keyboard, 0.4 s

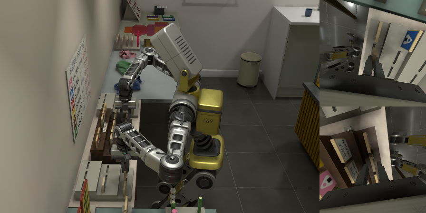R -159 1031 1654, 0 100 0, 100 0 2, 26. L -125 1027 1226, 0 100 0, -100 0 -1, 7. Base. Camera 1115, 1 50 87, 100 -3 0

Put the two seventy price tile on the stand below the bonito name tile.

R> d8 r29 w52 L> a10 r23 w73 x7
